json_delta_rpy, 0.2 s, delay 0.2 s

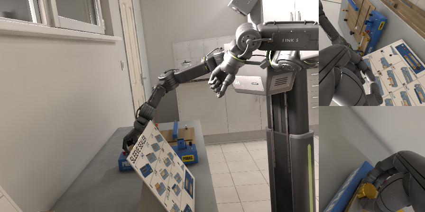R 603 -264 84, 0 1 -100, 90 -43 -1, 16, tips 10 24 104, 20 53 105, 5 53 104, -9 35 47, -18 35 43. L 470 269 368, 57 -2 -82, 34 92 21, 0, tips 15 -31 91, 16 -48 92, 6 -37 62, -8 -34 56, -18 -33 50. Base. Camera 1009 1032 535, -40 -90 -18, -90 42 -13

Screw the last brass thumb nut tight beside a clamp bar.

{"right": {"position": {"x": 0.2, "y": 0.1, "z": -1.0}, "rotation": {"roll": 0.2, "pitch": 0.0, "yaw": 22.7}, "grip": 0.22, "thumb": {"thumb_x": -1.7, "thumb_y": -6.8, "thumb_z": 1.2}, "index": {"index_x": 1.0, "index_y": 3.8, "index_z": 1.0}, "middle": {"middle_x": 0.0, "middle_y": 3.9, "middle_z": 1.0}}, "left": {"position": {"x": 0.3, "y": 0.5, "z": -0.2}}}
